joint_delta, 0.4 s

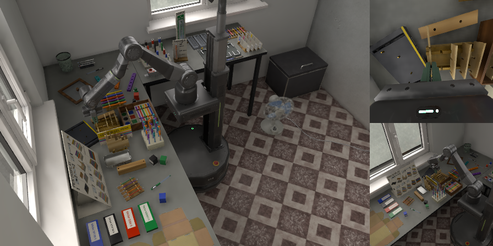R joints -2 54 70 0 56 96, 651 -44 82, 0 0 -100, -100 6 0, 3. Torso joints 415. Base. Camera 735 1463 1514, -28 -63 -72, -90 43 -2

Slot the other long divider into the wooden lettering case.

R499471511500518501497 B500500500
